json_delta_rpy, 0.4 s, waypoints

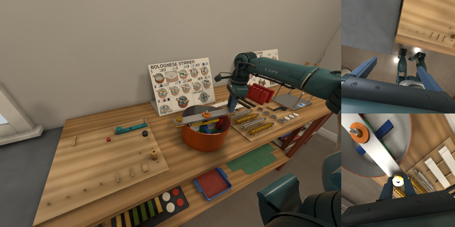R 466 -504 138, -1 0 -100, 87 -49 -1, 26. L 290 248 310, 0 0 -100, 0 -100 0, 110. Base. Head -24 36. Camera 109 -36 479, 74 -33 -59, -41 -91 0

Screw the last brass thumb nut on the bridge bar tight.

{"right": {"position": {"x": 0.5, "y": -1.3, "z": 0.0}, "rotation": {"roll": -0.6, "pitch": 0.0, "yaw": -54.7}, "grip": 0.15}, "left": {"position": {"x": 0.3, "y": 0.0, "z": -0.1}}, "base": {"forward": -0.1, "left": 0.2, "turn_left": 0.0}, "head": {"pan": -0.1, "tilt": 0.0}}
